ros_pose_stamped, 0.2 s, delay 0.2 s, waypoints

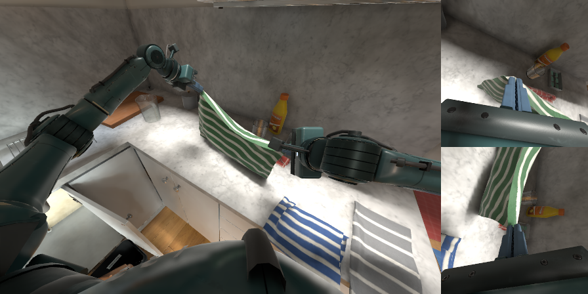R 462 -108 1137, 77 16 -62, 61 12 78, 1. L 684 227 1207, 64 -43 -64, -34 -90 26, 2. Base. Head 12 42. Camera 111 17 1431, 73 15 -67, 21 -98 0
right_pose: {position: {x: 0.4617, y: -0.1085, z: 1.1374}, orientation: {x: 0.570, y: 0.698, z: 0.336, w: 0.275}}
right_gripper: {position: 0.0014}
left_pose: {position: {x: 0.6841, y: 0.2272, z: 1.2065}, orientation: {x: 0.898, y: -0.108, z: 0.380, w: 0.193}}
left_gripper: {position: 0.0016}
base: {forward: 0.0000, left: 0.0000, turn_left: 0.000}
head: {pan: 0.209, tilt: 0.733}

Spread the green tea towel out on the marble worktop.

right_pose: {position: {x: 0.4283, y: -0.0951, z: 1.0974}, orientation: {x: 0.572, y: 0.701, z: 0.331, w: 0.270}}
right_gripper: {position: 0.0000}
left_pose: {position: {x: 0.6506, y: 0.2406, z: 1.1665}, orientation: {x: 0.906, y: -0.080, z: 0.352, w: 0.224}}
left_gripper: {position: 0.0000}
base: {forward: 0.0002, left: -0.0003, turn_left: 0.000}
head: {pan: 0.211, tilt: 0.733}
